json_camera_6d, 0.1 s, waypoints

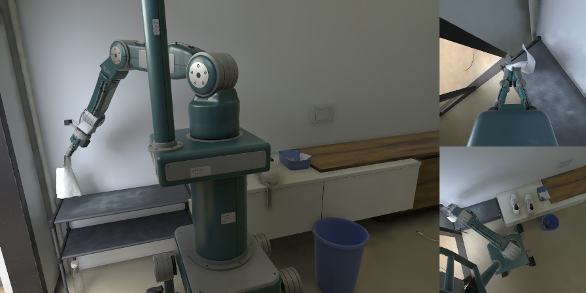R -645 32 1279, -62 76 20, 26 -3 96, 0. Base. Camera 1052, -3 -96 -29
{"arm": {"position": [-0.645, 0.032, 1.279], "rotation": [-0.739, -0.649, 0.180, 0.264, -0.034, 0.964], "gripper": 0.000}, "base": [0.000, 0.000, 0.000]}

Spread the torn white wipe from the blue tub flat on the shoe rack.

{"arm": {"position": [-0.647, 0.032, 1.279], "rotation": [-0.735, -0.653, 0.183, 0.272, -0.037, 0.962], "gripper": 0.000}, "base": [0.000, -0.001, 0.000]}
